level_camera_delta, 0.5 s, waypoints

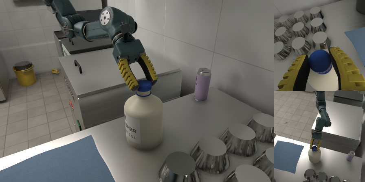R 13 239 459, 39 62 -68, -87 0 -49, 40. Base. Camera 439, -2 49 87, 100 3 0

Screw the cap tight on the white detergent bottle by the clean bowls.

R500506500504500502518 B500499500
